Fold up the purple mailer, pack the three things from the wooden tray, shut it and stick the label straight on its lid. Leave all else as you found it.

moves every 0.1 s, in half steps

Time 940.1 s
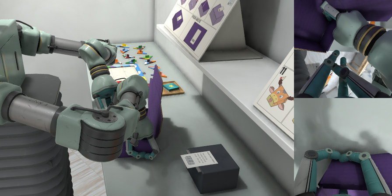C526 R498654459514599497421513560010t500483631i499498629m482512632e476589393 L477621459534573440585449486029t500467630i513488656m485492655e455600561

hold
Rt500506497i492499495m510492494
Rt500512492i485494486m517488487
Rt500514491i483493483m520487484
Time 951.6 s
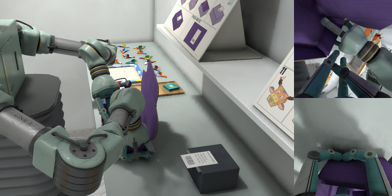C526 R493652460510596526408499539012t500489629i508502628m480511632e467597376 L477621459534573440585449486029t500467630i513488656m485492655e455600561

R497492504453506495500
R496492502450506494500t499503499i493506499m523486479
R498492501461506495500t499504498i492506498m524486478
R498494501476504497500t499505497i490505496m524486476
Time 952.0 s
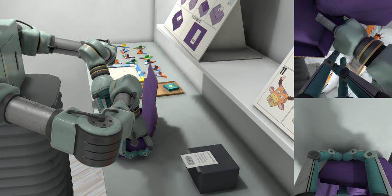C526 R493652460514599503409511540011t500489630i508502628m480511632e475589388 L477621459534573440585449486029t500467630i513488656m485492655e455600561

Rt499506496m524486477
Rt499505496m522487479
Rt499504497m523487477
Rt499504498
Rt499502499i492506499m521488481
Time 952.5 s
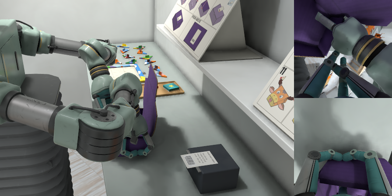C526 R493652460514599500409513540009t500490629i507503627m482509631e476587391 L477621459534573440585449486029t500467630i513488656m485492655e455600561

R497496499t499500501i496507501m518490485
Rt499500500m519490483
Rt499500500m520489482
hold
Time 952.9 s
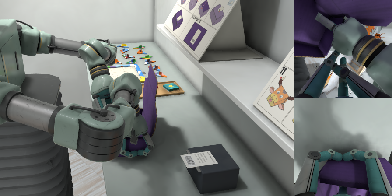C526 R493652460514599500409513540010t500490629i508503628m482509631e476587391 L477621459534573440585449486029t500467630i513488656m485492655e455600561

hold
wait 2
R496500505516496501500
R491502509530492502500
R490504507543492505500
